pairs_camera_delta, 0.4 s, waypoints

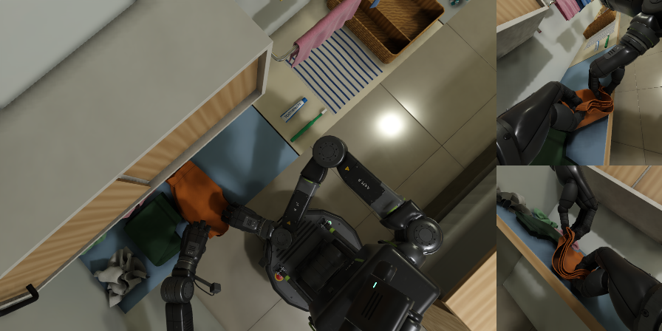R -74 179 1140, -54 -11 84, -76 -38 -53, 0, tips 17 41 123, 22 56 125, 5 52 126, -13 48 122, -28 50 110. L -143 221 1078, 7 -14 99, -25 96 16, 0, tips 17 -46 121, 22 -60 126, 4 -58 125, -13 -53 121, -28 -54 110. Base. Camera 1179, 0 -12 -99

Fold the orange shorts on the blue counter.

R: position x=+2 y=-3 z=-8 rotation rx=+0.0 ry=+0.6 rz=-0.1 thumb thumb_x=+2 thumb_y=+26 thumb_z=-13 index index_x=-2 index_y=-15 index_z=-6 middle middle_x=+0 middle_y=-11 middle_z=-5 ring ring_x=+0 ring_y=+0 ring_z=+0 little little_x=+0 little_y=+0 little_z=+0 | L: position x=+1 y=+0 z=-1 thumb thumb_x=+2 thumb_y=-21 thumb_z=-11 index index_x=-1 index_y=+19 index_z=-7 middle middle_x=+1 middle_y=+8 middle_z=-4 ring ring_x=+0 ring_y=+0 ring_z=+1 | base forward=+0 left=+0 turn_left=+0.0
